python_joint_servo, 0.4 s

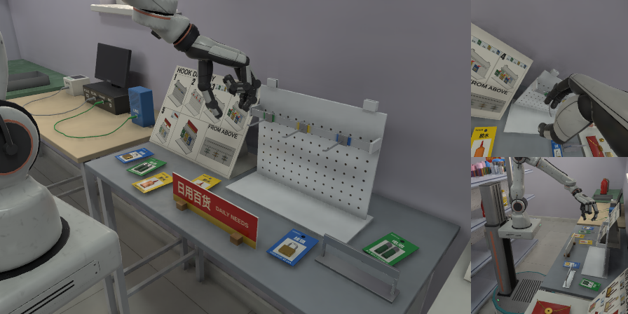R joints -9 1 125 -74 40 75, 608 -21 260, 10 -16 -98, 86 -48 17, 51, tips 21 31 176, 34 103 178, 9 102 177, -14 57 94, -30 56 85. Torso joints 561. Base. Camera -104 -550 542, 73 53 -43, 59 -81 1
arm.servo_j([-0.164, 0.017, 2.175, -1.291, 0.701, 1.311])
arm.gripper.move(0.051)
arm.move_thumb(0.021, 0.031, 0.176)
arm.move_index(0.034, 0.103, 0.178)
arm.move_middle(0.009, 0.102, 0.177)
arm.move_ring(-0.014, 0.057, 0.094)
arm.move_little(-0.030, 0.056, 0.085)
torso.move(0.561)
base.move(0.000, 0.000, 0.000)

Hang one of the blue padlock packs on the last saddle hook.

arm.servo_j([-0.249, 0.055, 2.236, -1.367, 0.420, 1.352])
arm.gripper.move(0.050)
arm.move_thumb(0.021, 0.030, 0.176)
arm.move_ring(-0.014, 0.057, 0.093)
